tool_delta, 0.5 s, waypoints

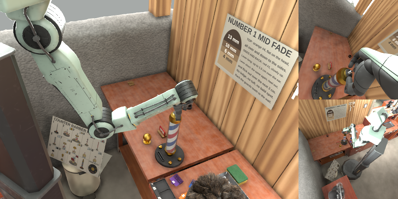R 163 771 829, 0 100 0, 17 0 99, 17, tips 13 30 129, 23 80 130, 8 53 89, -13 48 80. Base. Camera 1836, 3 64 77, 100 -5 0

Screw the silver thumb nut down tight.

R495494501501500500497t517503498i500500501m500500500r500500500 B500500502
